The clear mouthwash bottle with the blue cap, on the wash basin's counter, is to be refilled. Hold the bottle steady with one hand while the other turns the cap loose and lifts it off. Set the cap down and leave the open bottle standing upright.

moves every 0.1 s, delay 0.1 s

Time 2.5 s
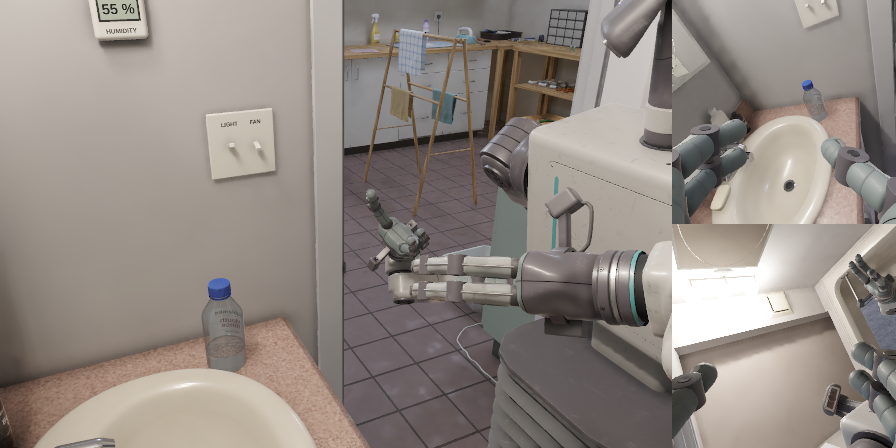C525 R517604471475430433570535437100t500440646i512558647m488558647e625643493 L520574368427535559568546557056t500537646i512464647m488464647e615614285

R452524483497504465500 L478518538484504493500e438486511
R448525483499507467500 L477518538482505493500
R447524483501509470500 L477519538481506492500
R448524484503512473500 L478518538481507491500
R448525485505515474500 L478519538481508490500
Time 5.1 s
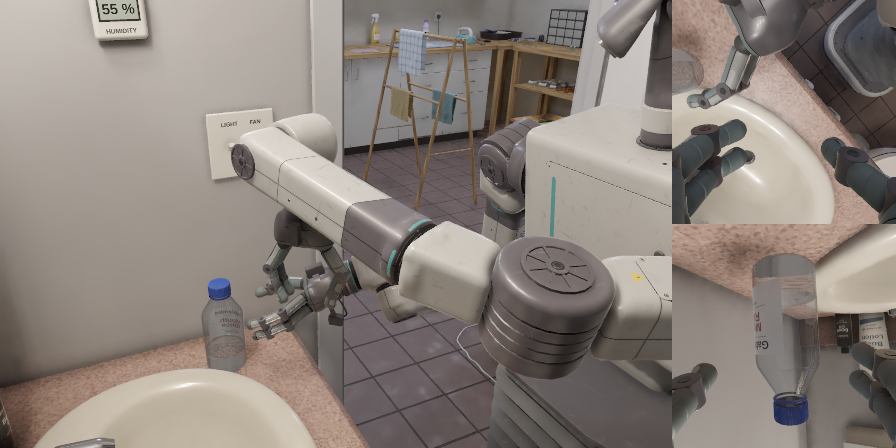C525 R462637452406534493507500400101t500440645i512558647m488558647e585653510 L484613425500600500594500465056t500537646i512464647m488464647e544572354

hold
Rt500502500
R497500499t500503500
R492502498t500509500i500496500m500496500
R484504497t500502500i500499500m500499500
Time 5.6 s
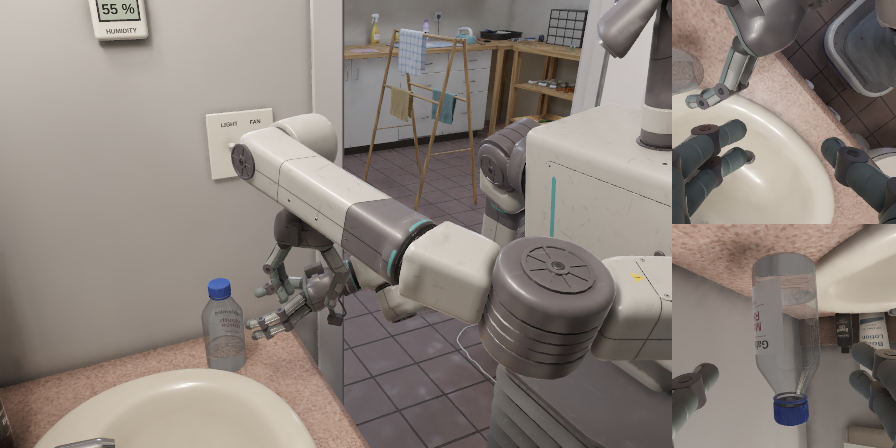C525 R461637452406534493507500400099t500442645i512558647m488558647e585653510 L484613425500600500594500465056t500537646i512464647m488464647e544572354

R478505497t500506500i500494500m500494500
R475507496t500508500i500490500m500490500
R476507496i500489500m500489500
R481505497t500507500i500490500m500490500
R488502498t500504500i500496500m500496500
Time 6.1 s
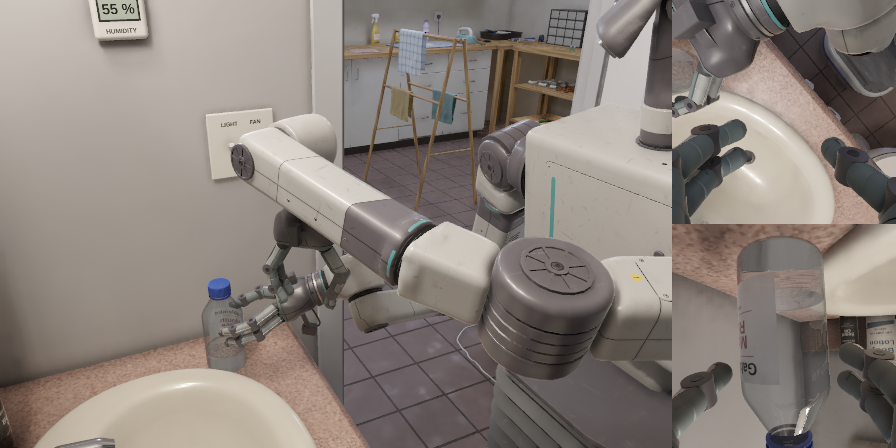C525 R449641450406534493507500400077t500453646i512547647m488547647e576655506 L484613425500600500594500465056t500537646i512464647m488464647e544572354

R495500499t500496501
Rt500505500i500491499m500491499
Rt500497500i500498500m500498500
Rt500503500i500496500m500496500
Rt500504500i500502500m500502500
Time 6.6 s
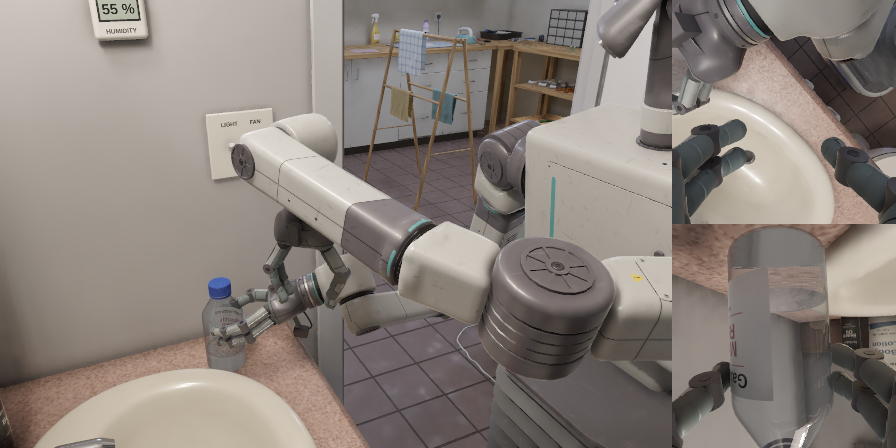C525 R446642450406534493507500400070t500454646i512541647m488541647e573655506 L484613425500600500594500465056t500537646i512464647m488464647e544572354

Rt500504500i500501500
Rt500504500
Rt500508499i500492499m500492499
Rt500520496i500482497m500482497
Rt500531492i500474495m500474495
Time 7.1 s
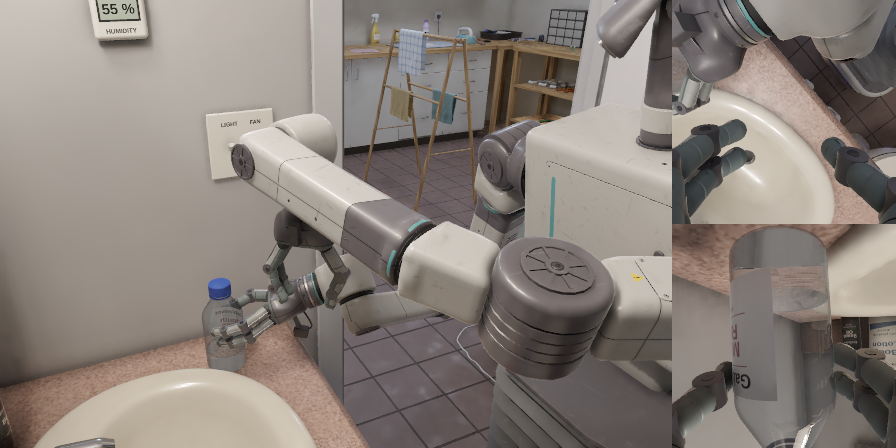C525 R446642450406534493507500400066t500458646i512541647m488541646e573655506 L484613425500600500594500465056t500537646i512464647m488464647e544572354

hold
Rt500532491i500473495m500473495
hold
hold
hold
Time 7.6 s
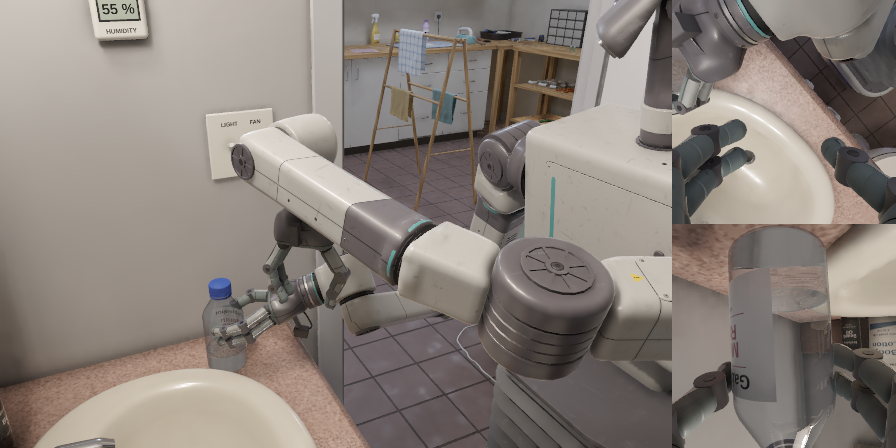C525 R446642450406534493507500400063t500460645i512539646m488539646e573655506 L484613425500600500594500465056t500537646i512464647m488464647e544572354

hold
R502498499
hold
hold
hold
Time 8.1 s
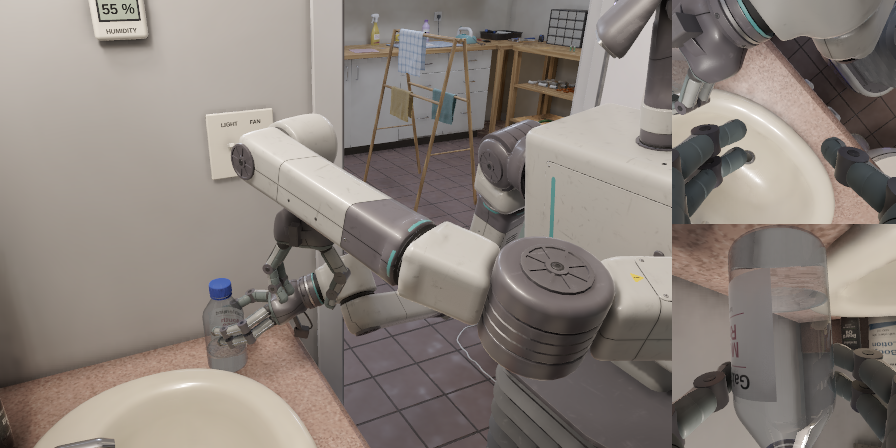C525 R446642450406534493507500400063t500460645i512539646m488539646e573655506 L484613425500600500594500465056t500537646i512464647m488464647e544572354

R502495499
R504493499
R511490499500498500500
R520491498500496500500
R531492496500495501500
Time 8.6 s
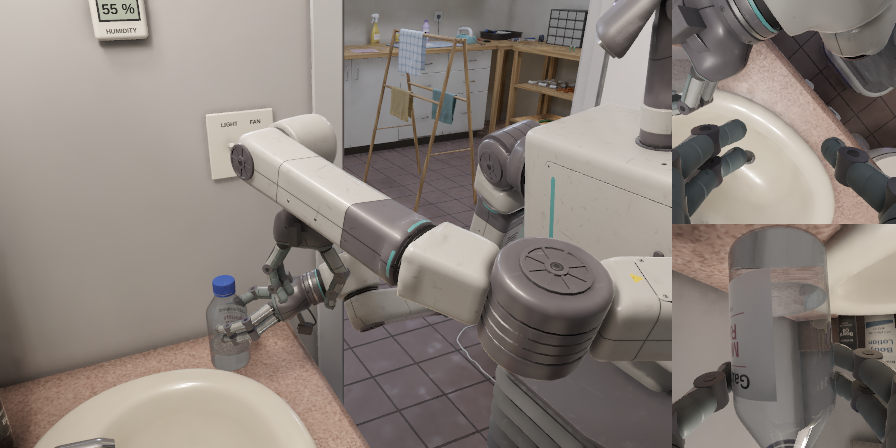C525 R449640449407535491509500400063t500460645i512539646m488539646e573655506 L484613425500600500594500465056t500537646i512464647m488464647e544572354

R539495493500493501500
R541497489500492500500
R540498485500492500500
R537498481500492500500
R535499477500492500500
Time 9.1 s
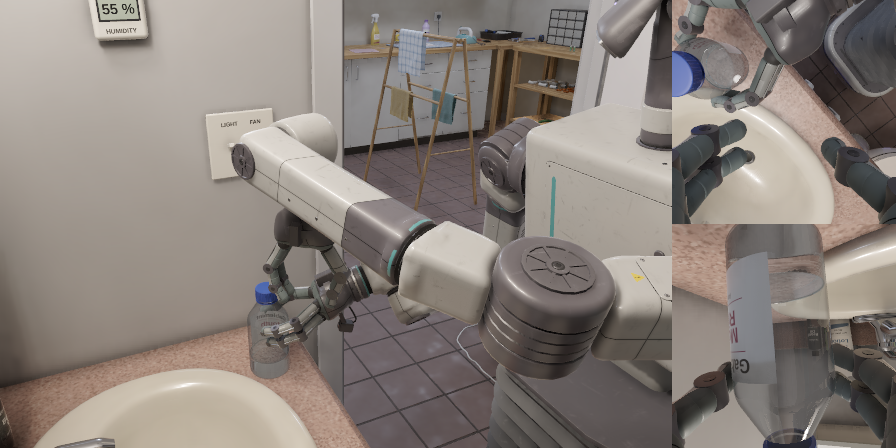C525 R469639444408534479522500403062t500460645i512539646m488539646e587651514 L484613425500600500594500465056t500537646i512464647m488464647e544572354

R532498473500492501500
R530499470500492501500e511499496
R526499470500493500500e506502494
R519501474500494500500e502502494
R512504483500496500500
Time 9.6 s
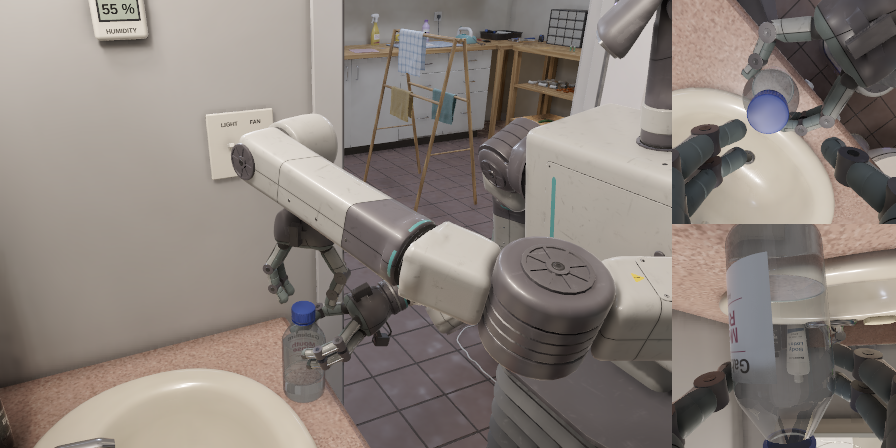C525 R484639429412534467535500406062t500460645i512539646m488539646e595649515 L484613425500600500594500465056t500537646i512464647m488464647e543572354

R507507491500498500500
R504508496
R502509498
hold
hold
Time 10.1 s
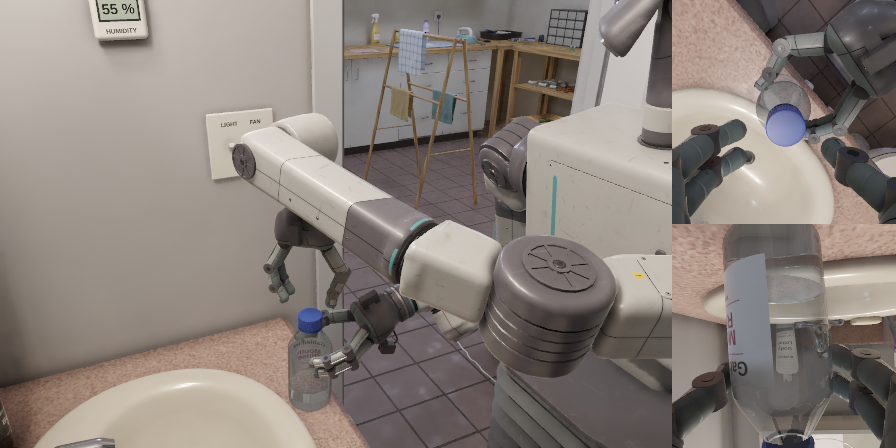C525 R486640426412532465537500407063t500459645i512538647m488538646e597649513 L484613425500600500594500465056t500537646i512464647m488464647e544572354

hold
hold
R502504499t500525495i500481497m500481497
R502500499t500509499i500493499m500493499
R502500498t500499500i500501500m500501500
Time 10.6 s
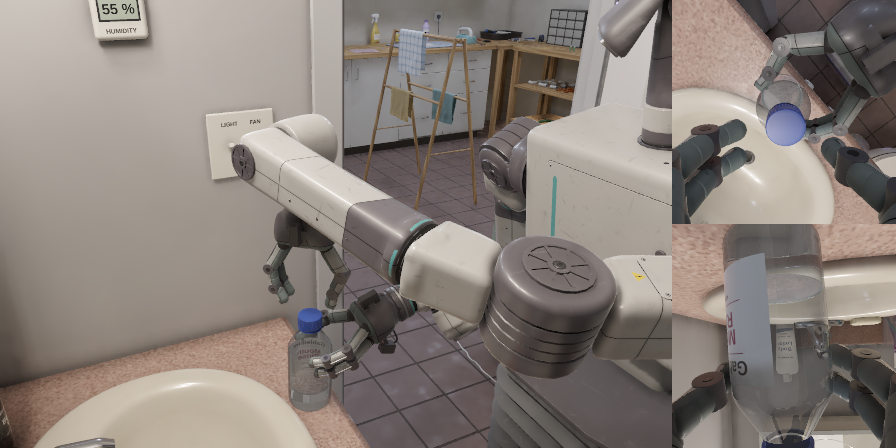C525 R486640426413533465537500407063t500458645i512538647m488538646e596649513 L484613425500600500594500465056t500537646i512464647m488464647e544572354

R502500499t500499500
Rt500499500i500502500m500502500
Rt500499500i500503500m500503500
Rt500496500i500507500m500507500
Rt500489500i500512500m500512500
